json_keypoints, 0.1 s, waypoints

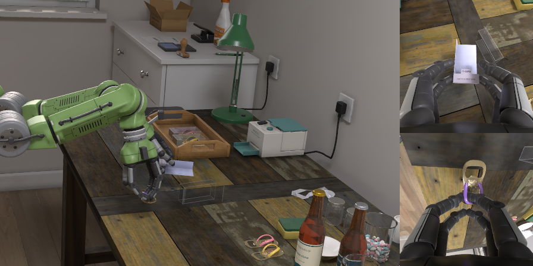R 557 -265 78, 18 -23 -96, 98 12 15, 0, tips 18 -9 146, 18 7 147, -18 6 146, -18 -6 146. L 674 -81 89, 64 -19 -74, -28 -96 0, 44, tips 18 30 146, 18 -30 147, -18 -31 147, -18 31 147. Camera 39 -1783 837, 37 86 -34, 93 -36 9
{"right": {"points": [535.9, -237.7, 193.3, 547.3, -266.4, 76.9, 566.9, -264.0, 79.9], "thumb": [18.3, -8.7, 146.3], "index": [18.4, 6.6, 146.6], "middle": [-18.4, 6.0, 146.2], "ring": [-18.4, -6.0, 146.2]}, "left": {"points": [596.7, -58.5, 178.1, 664.5, -111.7, 88.6, 682.8, -50.0, 88.9], "thumb": [18.4, 30.3, 146.5], "index": [18.4, -30.1, 146.5], "middle": [-18.4, -31.2, 147.1], "ring": [-18.4, 31.2, 147.1]}}

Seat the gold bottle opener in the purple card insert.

{"right": {"points": [550.9, -228.0, 209.1, 569.0, -252.4, 92.6, 587.1, -244.3, 95.4], "thumb": [18.3, -5.7, 145.3], "index": [18.4, 1.6, 144.6], "middle": [-18.4, 2.0, 144.3], "ring": [-18.4, -1.9, 144.3]}, "left": {"points": [532.5, -74.6, 175.2, 594.9, -135.1, 86.4, 619.4, -75.8, 86.4], "thumb": [18.4, 30.1, 145.9], "index": [18.4, -30.4, 146.6], "middle": [-18.4, -27.1, 145.6], "ring": [-18.4, 28.1, 145.8]}}
